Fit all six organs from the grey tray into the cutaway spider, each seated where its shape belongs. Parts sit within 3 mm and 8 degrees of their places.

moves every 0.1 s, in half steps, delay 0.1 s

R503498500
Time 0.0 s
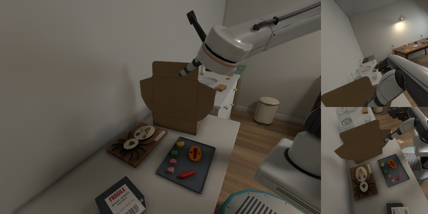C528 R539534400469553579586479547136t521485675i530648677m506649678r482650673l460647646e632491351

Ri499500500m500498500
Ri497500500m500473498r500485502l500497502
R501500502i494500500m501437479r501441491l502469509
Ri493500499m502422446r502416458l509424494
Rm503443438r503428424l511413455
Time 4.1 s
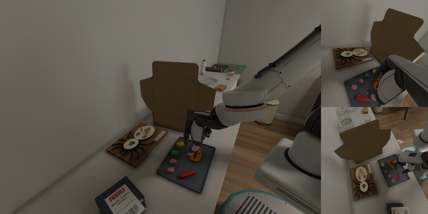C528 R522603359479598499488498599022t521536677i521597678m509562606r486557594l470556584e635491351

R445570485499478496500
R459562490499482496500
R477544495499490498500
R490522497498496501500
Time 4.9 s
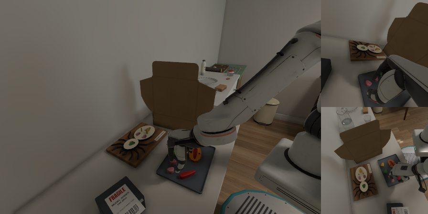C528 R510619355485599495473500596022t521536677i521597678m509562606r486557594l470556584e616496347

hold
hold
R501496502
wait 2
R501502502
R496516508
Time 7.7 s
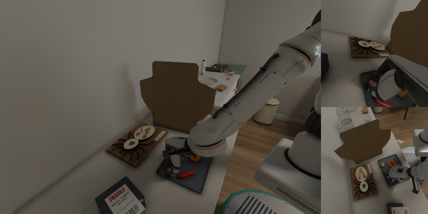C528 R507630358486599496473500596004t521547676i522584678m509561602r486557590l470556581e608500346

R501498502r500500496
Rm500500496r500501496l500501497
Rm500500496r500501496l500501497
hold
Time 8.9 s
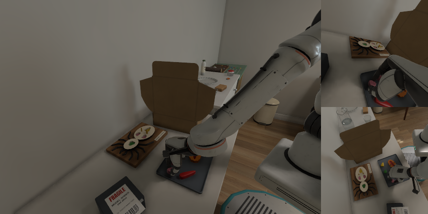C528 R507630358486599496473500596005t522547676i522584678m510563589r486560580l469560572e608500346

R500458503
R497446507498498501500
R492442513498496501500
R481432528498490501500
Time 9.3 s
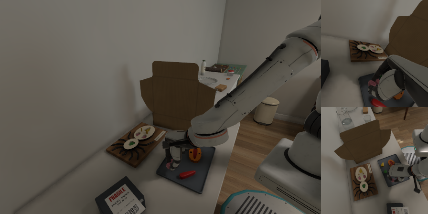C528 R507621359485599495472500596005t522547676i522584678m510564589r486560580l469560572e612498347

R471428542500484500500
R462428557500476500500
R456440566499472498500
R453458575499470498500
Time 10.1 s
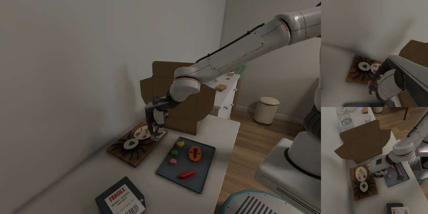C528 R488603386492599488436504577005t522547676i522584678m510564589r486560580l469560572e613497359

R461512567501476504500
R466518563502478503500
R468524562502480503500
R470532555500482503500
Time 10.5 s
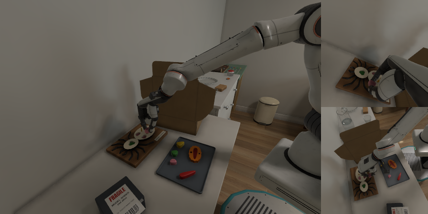C528 R481606399494599487425504566005t522547676i522584678m510564589r486560580l469560572e607500364

R474538550500482503500
R482540540501488504500
R490536524501494504500
R497522510
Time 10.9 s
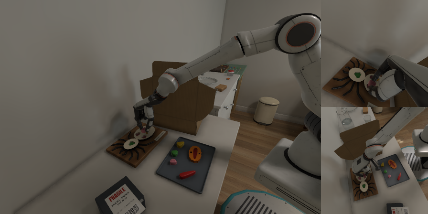C528 R475614409494599486418503557005t522547676i522584678m510564589r486560580l469560572e599506371

hold
R504500499501500502500
hold
hold
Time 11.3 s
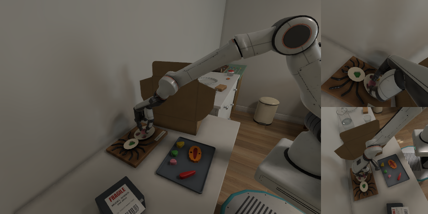C528 R475616409493599487417502556005t522547676i522584678m510564589r486560580l469560572e598507372

R502498499
hold
hold
R503498498
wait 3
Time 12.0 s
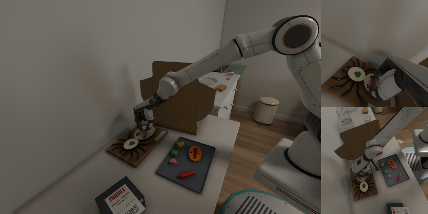C528 R475616409493599487417502556005t522547676i522584678m510564589r486560580l469560572e598507372

R500508503500498500500
R499520506
R500522507498498501500
R502516503
R503512500
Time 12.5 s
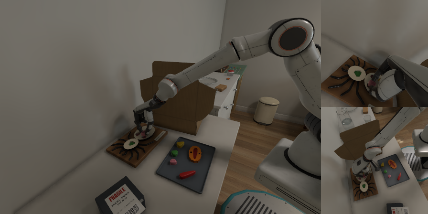C528 R475620410494599486416502555005t522547676i522584678m510564589r486560580l469560572e596509373

R502510499
R503506500
R503506500
hold
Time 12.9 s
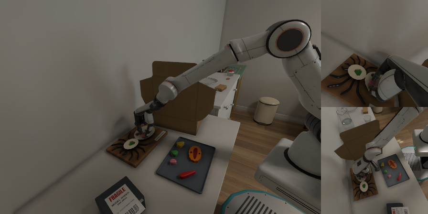C528 R475623410493599486416502555005t522547676i522584678m510564589r486560580l469560572e595510373

hold
hold
hold
Rt502509498i501491497
Rt500503499i500497499
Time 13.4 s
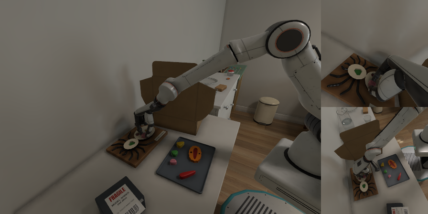C528 R475623410493599486416502555005t522547676i522584678m510564589r486560580l469560572e595510374

Rt500499500i500501500
Rt500499500i500501500
Rt500498500i500502500
Rt500498500i500502500
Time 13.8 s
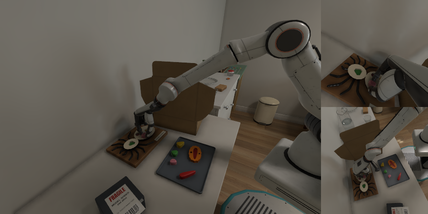C528 R475623410493599486416502555008t522546676i522586678m510564589r486560580l469560572e595510374

Rt500494500i499507500m500499502r500499502l500499502
Rt500491500i499510500m500501505r500496504l500500504
Rt500493500m500498509r500498508l500498505
Rt500496500m499499505r500499506l501497508
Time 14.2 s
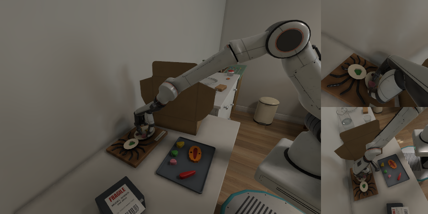C528 R475623410493599486416502555016t521540676i522592678m510563591r486559582l468559574e595510374

Rm499498509r500500504l501498505
Rm499500508r500500503
Rr500500503l501500502
R502496499r500500503
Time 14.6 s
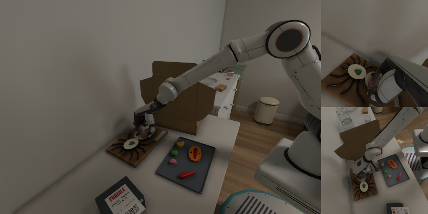C528 R475623410493599486416502555022t521536676i521598678m509561603r486557589l469557581e595510374

R502492499r500500503l500500502
R504476499m500500501r500500503l500499502
R508460497
R523454491
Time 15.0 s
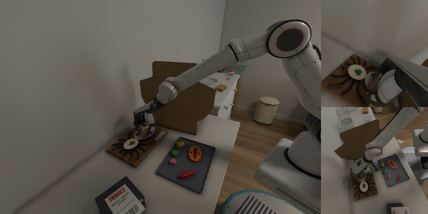C528 R475621410493599486416502555022t521536676i521598678m509562605r486557592l469556583e596509373

R536464485
R526480489
R511494495
hold
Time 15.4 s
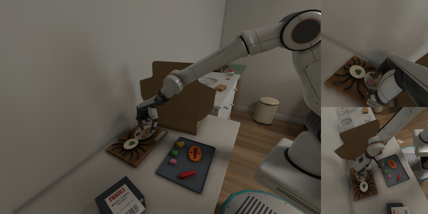C528 R480614408492599487416501555022t521536676i521598678m509561605r486557593l469556584e602504371

hold
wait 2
R503496500
R504496502
hold
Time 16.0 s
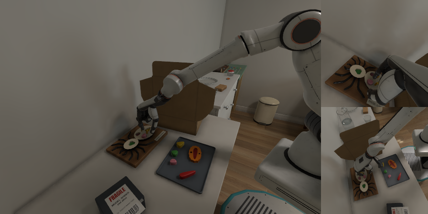C528 R480614408493599486416502555022t521536676i521598678m509561605r486557593l469556584e602504371

hold
R502498499
hold
R507488493499504498500
R517470483497510500500
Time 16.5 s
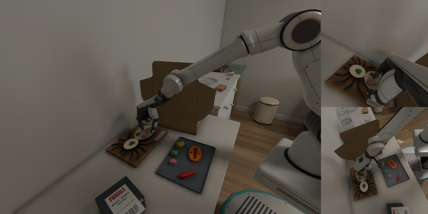C528 R480614408493599486417502555022t521536676i521598678m509561605r486557593l469556584e602504371

R526458472496518498500
R532458462497524495500
R533464457497526495500
R535472456497528495500
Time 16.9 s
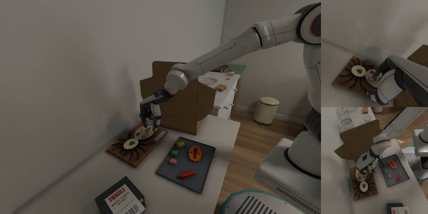C528 R485606401493598484426505567022t521536676i521598678m509561605r486557593l469556584e608500366

R538476453498532494500
R540482450499534496500
R541488447500534497500
R542494448502534496500
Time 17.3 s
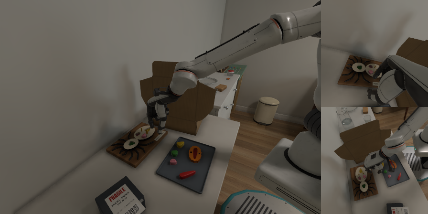C528 R493601391490598485444507583022t521536676i521598678m509561605r486557593l469556584e615496360

R542500448503534498500
R543508447503534498500
R545518446503536500500
R543528447503536500500
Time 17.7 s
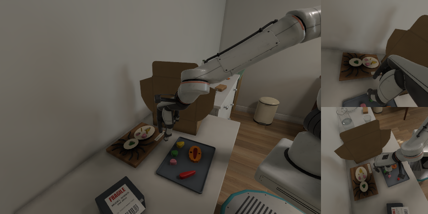C528 R502602380486599490468505595022t521536676i521598678m509561605r486557593l469556584e620494355

R543544450504534499500
R543560450503532498500
R539564458503526498500
R528554470503518498500
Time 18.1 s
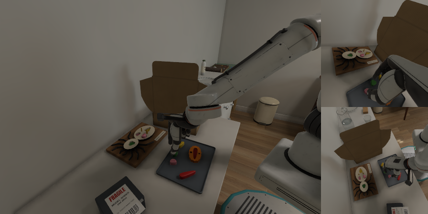C528 R510612369483599497493501600022t521536676i521598678m509561605r486557593l469556584e617495351

R517536483502512499500
R510518493
R504502499499500498500
hold
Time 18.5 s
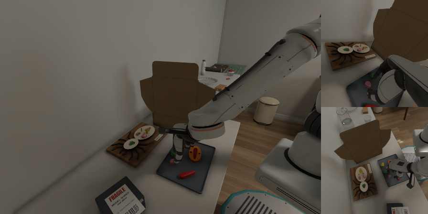C528 R513619366483599500500500600022t521536676i521598678m509561605r486557593l469556584e613497348

hold
hold
R500500500
R500502500
hold
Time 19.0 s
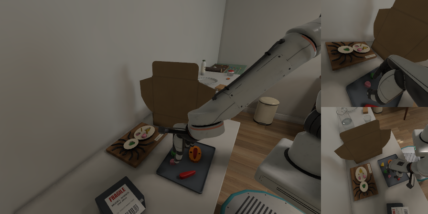C528 R513619366484599500500500600022t521536676i521598678m509561605r486557593l469556584e613497348

hold
hold
R497516507
R493532510
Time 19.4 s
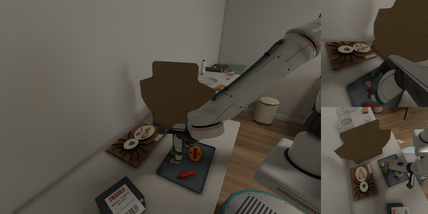C528 R513619366484599500500500600022t521536676i521598678m509561605r486557593l469556584e612497348

R493538510
R495530506500498500500
R498528504
R500524503
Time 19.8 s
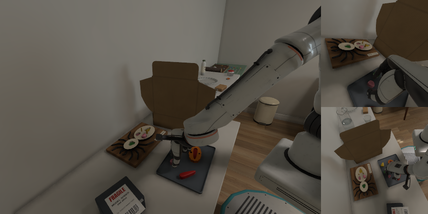C528 R511628368485599500499500600022t521536676i521598678m509561605r486557593l469556584e606500348

R501514502
hold
hold
hold
R500498500
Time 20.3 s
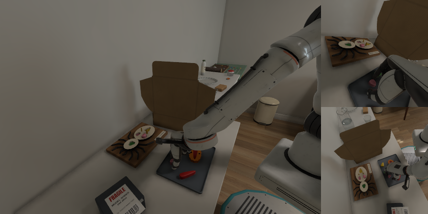C528 R511630368484599500499500600022t521536676i521598678m509561605r486557593l469556584e605501347

Rt500502500i500496499
R501498502t500504500i500494499
R502498506t500504500i500494500
R500498507t500504500
R502500506t500503500i500496500
R502500503t500503500i500494500
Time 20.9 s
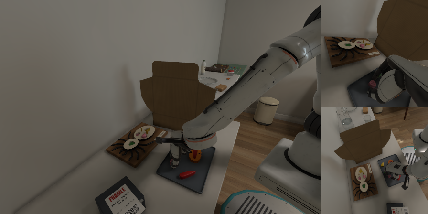C528 R511630369484599500499500600015t521540676i522592678m509561605r486557593l469556584e605501348

Rt500504500
Ri500495500
Rt500504500i501494500
Rt500504500i501494500
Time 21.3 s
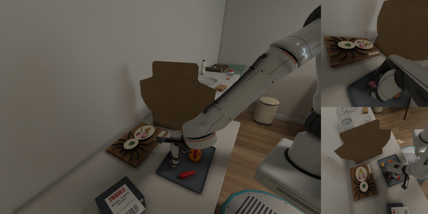C528 R511630370484599500499500600008t522544676i522586678m509562605r486557593l469556584e605501348

Rt499500500i500498500
Rt500505499i500495498m500500499r500500499l501500499
Rt500509497i501491496m500500495r500500496l501501496
Rt501513496i502488496
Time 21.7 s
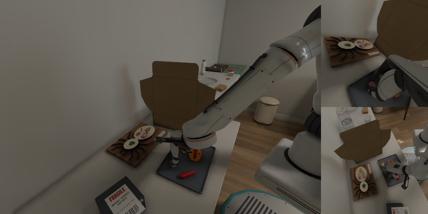C528 R511630370484599500499500600007t521545677i522584679m509562605r486557593l469556584e605501348

Ri502490496m500500495r500500496l501501496
R501494502t502514497i502489497m500500496r500500496l501501497
R501478502t501513497m500500496r500500496l501501497
R500458503m500500496r500501496l500501497
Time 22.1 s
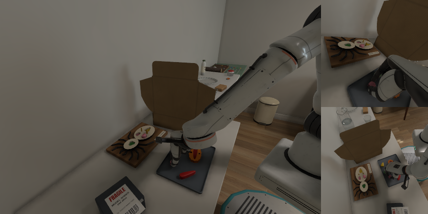C528 R511630370484599500499500600005t521546676i523583678m509562599r486557588l470557579e605501348

R495446506498496501500m500500496r499501496l500501497
R488442511498492501500m500500496r499501496l500501497
R476436525498486501500m500500496r499501496l500501497
R463430538500480500500t502512496m500500496l500501497
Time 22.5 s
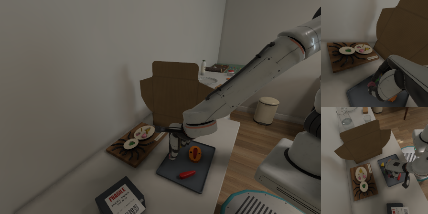C528 R509619371484599499496501600005t521546677i523583678m509562595r486558583l470558575e611498349

R451430549499472498500
R444440556499468498500m500501497r500502498
R442456560498466501500
R442470560498464501500
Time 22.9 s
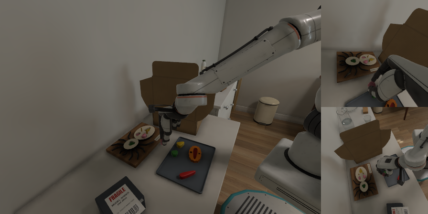C528 R499606380486599495476502597005t522546676i523583678m509563591r486559580l469559573e614497354

R444484556498464501500
R444492559498466501500
R447500557500468503500
R449506556501468504500
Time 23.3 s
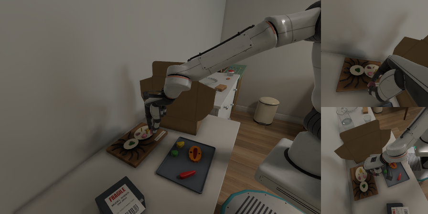C528 R486602393490599489451505587006t522546676i523583678m509564589r486560579l469559572e609499360

R454512552501470504500
R455516551501472504500
R459520549501474504500
R461524545501474504500
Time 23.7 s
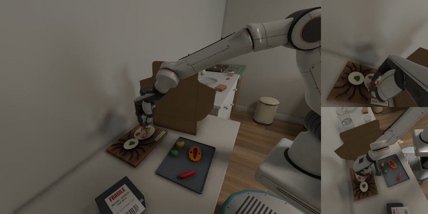C528 R475604405493599487432504573006t522546676i523583678m509564589r486560579l469559572e601504367

R464530543501476504500
R467534540499478506500
R475538530499484506500
R486536518501490504500
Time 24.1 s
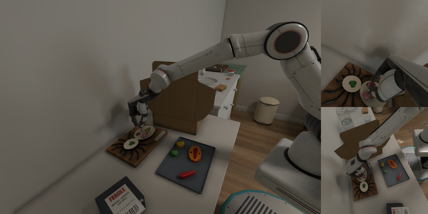C528 R467610414494599486419503559006t522546676i523583678m509564589r486560579l469559572e592512374

R493524507
hold
hold
R504498499
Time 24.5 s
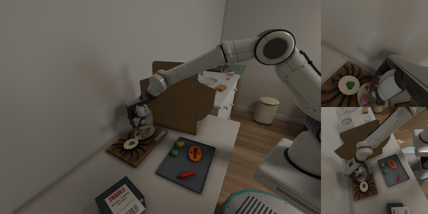C528 R464616417493599486417502555006t522546676i523583678m509564589r486560579l469559572e590515376

hold
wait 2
R503496498
hold
hold
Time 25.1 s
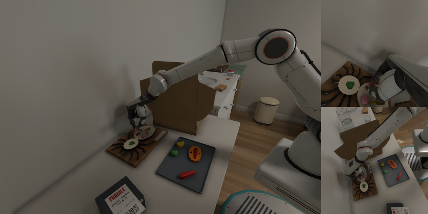C528 R465615417493599486417502555006t522546676i523583678m509564589r486560579l469559572e590515376

hold
R503512500500498500500
R501524502
R501526502
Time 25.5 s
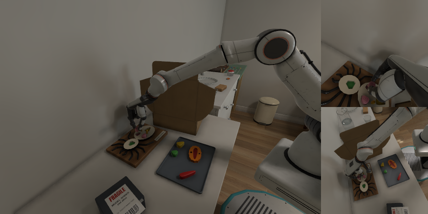C528 R465617417493599486416502555006t522546676i523583678m509564589r486560579l469559572e590515376

R501518502498500501500
R503512500
R503510500
R502508499
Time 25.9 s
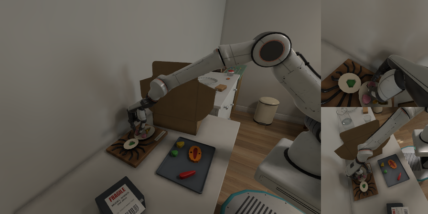C528 R464622417493599485416502554006t522546676i523583678m509564589r486560579l469559572e588517377

R502508499
hold
Rt502513497r500501500
hold
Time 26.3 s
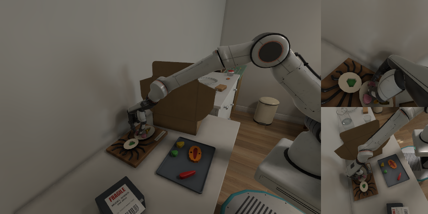C528 R464623417493599485416502555006t522546676i523583678m509564589r486560579l469559572e587518378

hold
Rt501506498i500494498
Rt500500499i500499500r500499500
Rt500499500i500501500
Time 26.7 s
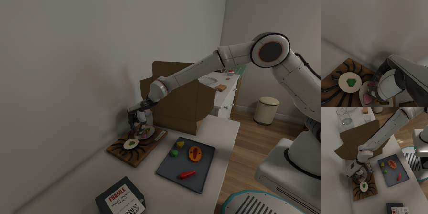C528 R464623417493599485416502555006t522546676i522583678m509564589r486561580l469559572e587518378

Rt500499500i500502500
Rt500498500i500502500
Rt500498500i500503500
Rt500495500i499508500m500499506r500499505l501498503
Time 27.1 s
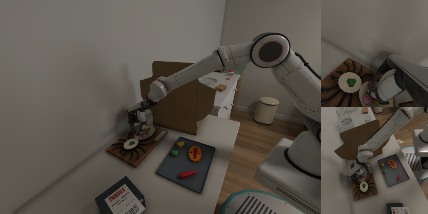C528 R464623417493599485416502555010t522543676i523585678m509564589r486560580l469559572e587518378

Rt500497500l501496505
Rm500499511r500496506l501497508
Rr500499508l500499504
Rm500501506l500500503
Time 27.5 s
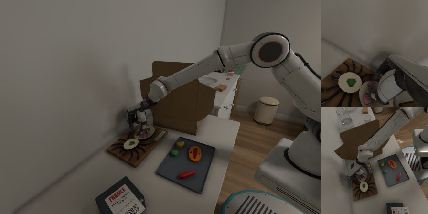C528 R464623417493599485416502555016t522540676i522593678m509562598r486557586l470556579e587518378

R503496500m500500503l500500502
R503488500m499500503r499500503l501499504
R503472500m499500503l501500502
R508464501r500500502l501500503
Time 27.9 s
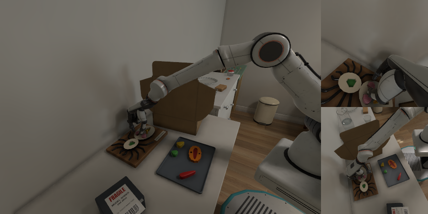C528 R464622417493599485416502555017t522540676i522593678m509562603r486557592l470555582e588517378

R519464506m500500502r500500501
R531472510
R538476512
R533486509
